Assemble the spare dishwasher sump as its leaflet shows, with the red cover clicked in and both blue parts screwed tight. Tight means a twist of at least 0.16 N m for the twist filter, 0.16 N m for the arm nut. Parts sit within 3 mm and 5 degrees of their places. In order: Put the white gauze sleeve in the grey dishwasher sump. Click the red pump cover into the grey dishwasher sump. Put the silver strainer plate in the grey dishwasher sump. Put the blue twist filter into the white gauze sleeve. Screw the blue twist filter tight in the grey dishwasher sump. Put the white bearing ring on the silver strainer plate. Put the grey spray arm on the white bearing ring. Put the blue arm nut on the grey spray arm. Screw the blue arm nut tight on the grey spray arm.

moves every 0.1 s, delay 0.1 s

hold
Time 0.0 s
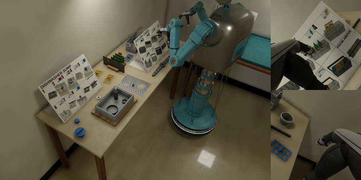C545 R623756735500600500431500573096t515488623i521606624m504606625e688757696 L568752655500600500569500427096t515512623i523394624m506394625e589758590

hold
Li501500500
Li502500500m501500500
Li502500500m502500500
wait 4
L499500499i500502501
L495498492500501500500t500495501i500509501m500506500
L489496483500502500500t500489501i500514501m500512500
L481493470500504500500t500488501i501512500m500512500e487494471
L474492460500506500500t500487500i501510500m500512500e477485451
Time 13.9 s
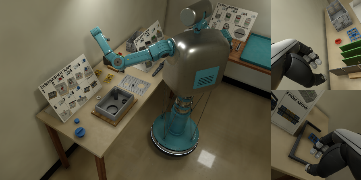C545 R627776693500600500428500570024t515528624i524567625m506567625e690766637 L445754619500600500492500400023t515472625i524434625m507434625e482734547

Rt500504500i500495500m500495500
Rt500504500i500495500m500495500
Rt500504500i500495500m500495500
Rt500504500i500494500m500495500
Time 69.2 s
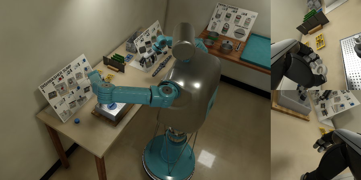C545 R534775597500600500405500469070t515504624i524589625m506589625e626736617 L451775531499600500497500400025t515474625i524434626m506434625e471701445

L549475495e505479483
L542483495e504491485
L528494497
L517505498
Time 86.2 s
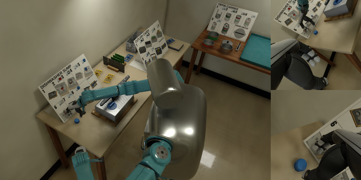C545 R412791477500600500402500520055t515512624i524582626m507582625e502748503 L445767385500600500542500409042t515481625i524424625m506425625e486701301

R499516500500485500500t500503500i500497500m500497500
R499519500t500505500i500495500m500495500
R500520500500497500500t500505500i500495500m500495500
R500519499t500504500i500495500m500495500
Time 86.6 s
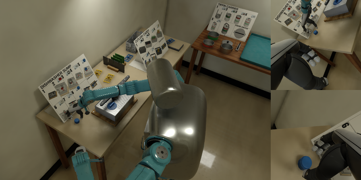C545 R412798477500600500400500503049t515515624i524578626m507579625e504750504 L445767385500600500542500409042t515481625i524424625m506425625e486701301

R500517500t500504500i500494500m500495500
R500510500t500504500i500494500m500495500
Rt500504500i500494500m500495500
Rt500504500i500494500m500495500
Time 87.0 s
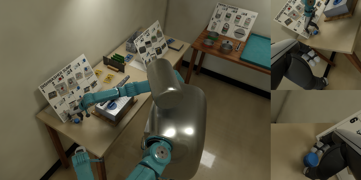C545 R412804477500600500400500502037t515520624i524571626m507572625e504751502 L445767385500600500542499409042t515481625i524424625m506425625e486701301

Rt500504500i500494500m500495500
Rt500504500i500494500m500495500
Rt499500500i500499500m500495500
Rt500501500i500497500m500499500
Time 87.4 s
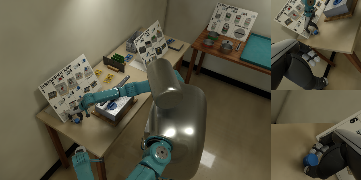C545 R412804477500600500400500502029t515522625i524566626m507567626e504751502 L445767385500600500542500409042t515481625i524424625m506425625e486701301

Rt500508499i499495499m500498499
Rt501513497i499493498m500497498
Rt501515497i499493498m500495498
R500499500t502515497i499492498m499494498
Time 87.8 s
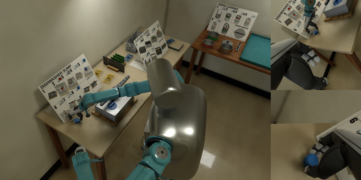C545 R412804477500600500400500502027t515523625i524565626m507566625e505751502 L445767385500600500542499409042t515481625i524424625m506425625e486701301

R500491500i499491498m499493498
R501481501e499493509
R505471505500498500500m500494498
R510466509500494500500t502512498i498492498m500496499
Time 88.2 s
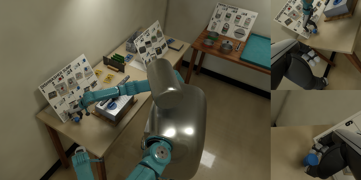C545 R413799477500600500400500502026t515524625i525565626m506565625e504750504 L445767385500600500542500409042t515481625i524424625m506425625e486701301

R515469513500486500500
R517476515500477500500t502514497i498492497m500495498
R519481517499469499500t502515496i498491497m500494498
R521483519499464499500t502516496
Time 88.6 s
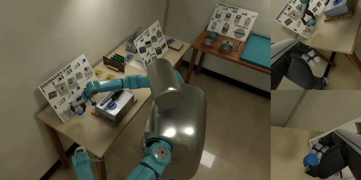C545 R419787483500600500403500477027t515524625i524565626m506565625e508747515 L445767385500600500542500409042t515481625i524424625m506425625e486701301

R523484521500461500500i498490497
R525484522500460500500
R527484524499460499500
R528484525499459499500
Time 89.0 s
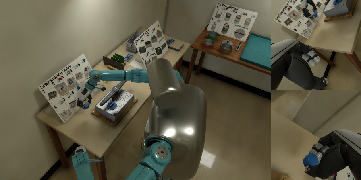C545 R430780491500600500430500428026t515524625i524565626m506565625e513742525 L445767385500600500542500409042t515481625i524424625m506425625e486701301

R528484525499459499500
R528484525500459499500
R529484525500459500500
R529484525500459499500
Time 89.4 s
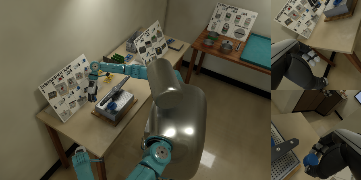C545 R442773502500600500483500401026t515524625i524565626m506565625e513736529 L445767385500600500542500409042t515481625i524424625m506425625e486701301

R529485525500459499500e492480502
R528485524500459499500e494474505
R528484525500460499500e497470508
R528484525500460499500e500467510
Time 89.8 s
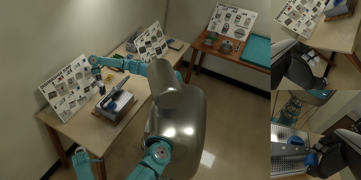C545 R455767512500600500541500409026t515524625i524565626m506565625e510727531 L445767385500600499542499409042t515481625i524424625m506425625e486701301

R527486523500460499500e502462511
R525489522500460499500e503459509
R523492520500462499500e505462507
R521495518500465499500e507470506
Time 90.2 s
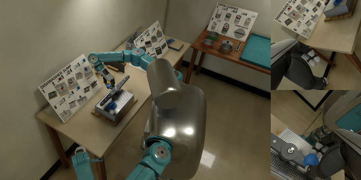C545 R466761521500600500585500447026t515524625i524565626m506565625e512712535 L445767385500600500542500409042t515481625i524424625m506425625e486701301

R519500516501472499500e509480507
R517505516501479500500e510487508
R513511511500489500500e510494507
R508514506t503513497i498491497m500495498e505500504
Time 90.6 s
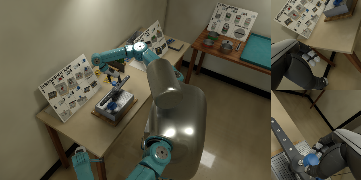C545 R474762527500600501598500482026t515524625i524565626m506565625e515702539 L445767385500600500542500409042t515481625i524424625m506425625e486701301

R503511503t502511498i499492498m500496499
hold
R500500500500500500500
Ri498492498
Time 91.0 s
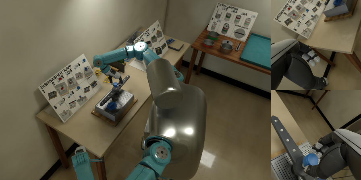C545 R475766528500600500599500483027t515523625i525565626m506565625e517703540 L445767385500600500542499409042t515481625i524424625m506425625e486701301

hold
R500502498
R500504496499500501500
R500507497
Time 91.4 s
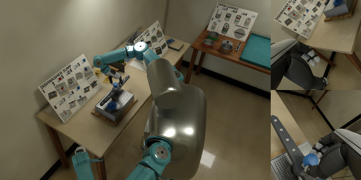C545 R476766528500600500599500483027t515523625i524565626m506565625e517703540 L445767385500600500542500409042t515481625i524424625m506425625e486701301

R500509499
R500509500
R500508500
R500507500
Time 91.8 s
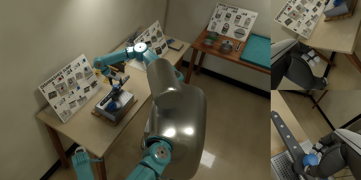C545 R476770527499600500599501483027t515523625i524565626m506565625e517704540 L445767385500600500542499409042t515481625i524424625m506425625e486701301

R500506500
hold
R500502499t501513497
Rt501514496i498491497
Rt501516496i498490497m500495498
R500502499500501500500
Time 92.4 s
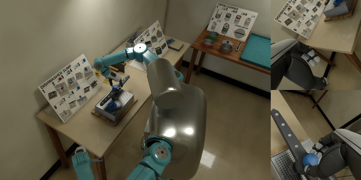C545 R476771528499600500599501483027t516523624i524565626m506565625e517705540 L445767385500600500542500409042t515481625i524424625m506425625e486701301

R500501499500511500500
R500501499500523500500
R500502499500537500500e511502508
R500502498500546500500
